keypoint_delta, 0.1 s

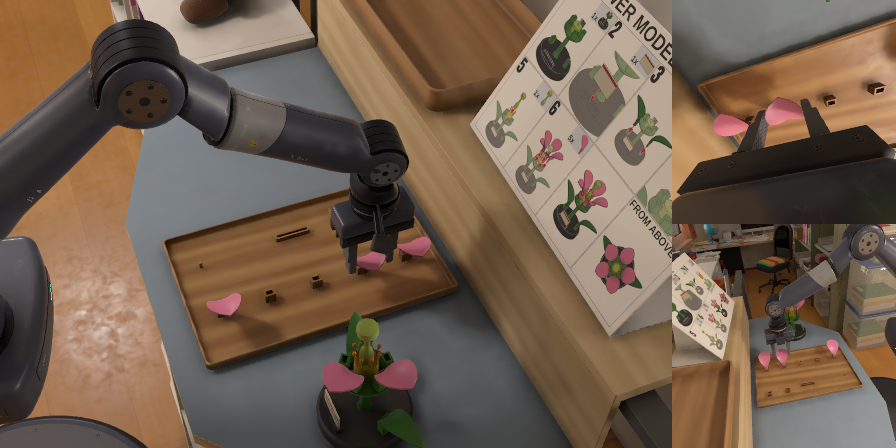R 48 1032 899, -2 100 5, -93 0 -37, 49. Base. Camera 1098, 0 73 68, 100 0 0

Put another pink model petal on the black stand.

R500496500491501496509501503 B500500500
